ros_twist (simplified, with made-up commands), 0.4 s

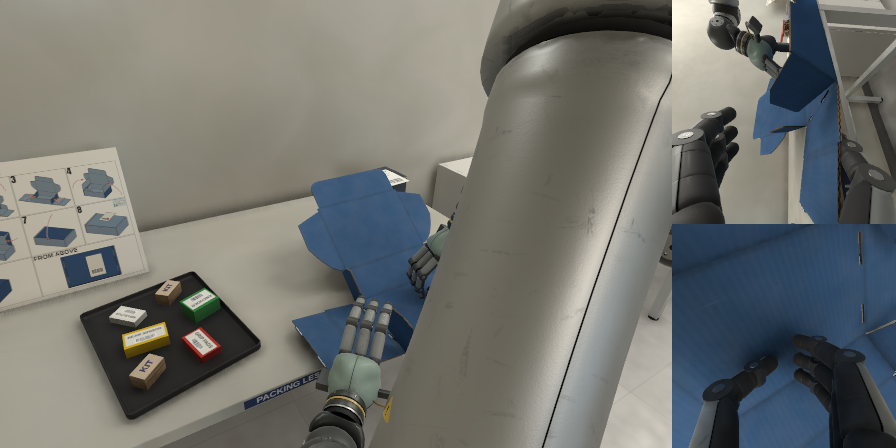R 443 -25 24, 11 35 -93, 25 90 37, 17, tips 0 -16 143, 23 18 146, 0 18 146, -23 18 146. L 339 195 68, 70 -72 -2, 0 3 -100, 108, tips 0 64 145, 23 -62 147, 0 -62 147, -23 -62 147. Base. Camera -91 509 577, 76 -43 -48, -48 -88 2

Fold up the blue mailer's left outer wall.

right_twist: {linear: {x: -0.001, y: 0.000, z: 0.000}, angular: {x: 0.00, y: 0.00, z: 0.00}}
right_gripper: {position: 0.048}
right_thumb: {thumb_x: 0.000, thumb_y: 0.003, thumb_z: 0.000}
right_index: {index_x: 0.000, index_y: 0.000, index_z: 0.000}
right_middle: {middle_x: 0.000, middle_y: 0.000, middle_z: 0.000}
right_ring: {ring_x: 0.000, ring_y: 0.000, ring_z: 0.000}
left_twist: {linear: {x: 0.045, y: -0.058, z: 0.107}, angular: {x: -0.06, y: 0.01, z: -0.15}}
left_gripper: {position: 0.105}
left_thumb: {thumb_x: 0.000, thumb_y: -0.003, thumb_z: 0.000}
left_index: {index_x: 0.000, index_y: 0.003, index_z: 0.000}
left_middle: {middle_x: 0.000, middle_y: 0.003, middle_z: 0.000}
left_ring: {ring_x: 0.000, ring_y: 0.003, ring_z: 0.000}
cmd_vel: {linear: {x: 0.000, y: 0.000}, angular: {z: 0.000}}
